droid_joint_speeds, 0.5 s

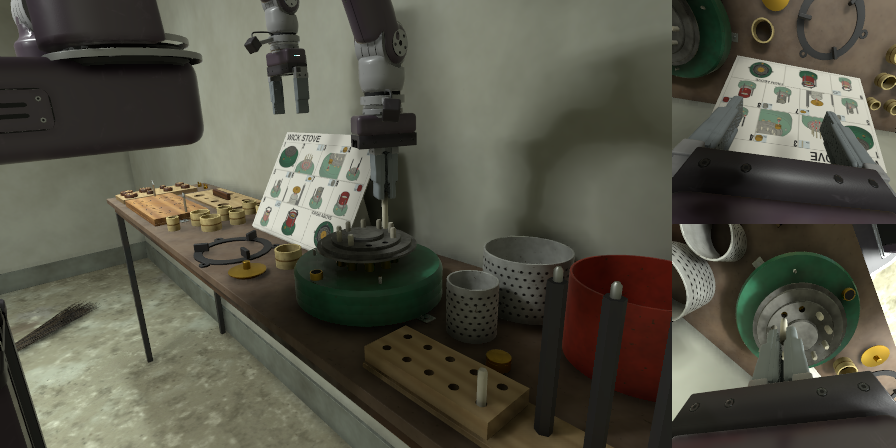R joints -11 21 59 71 0 30 -55, 438 -118 202, 0 0 -100, -91 42 1, 8. L joints 7 38 -3 102 1 43 -8, 487 240 338, 0 -1 -100, 0 100 -1, 94. Torso joints 880. Base. Camera -36 -625 352, 57 77 -28, 80 -60 -6

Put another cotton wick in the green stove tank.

[0.00, 0.16, 0.08, -0.15, 0.00, -0.09, 0.00, 1.00, 0.00, 0.00, -0.01, 0.01, 0.00, 0.00, 0.00, 0.00, 0.000, 0.000, 0.000, 0.000]
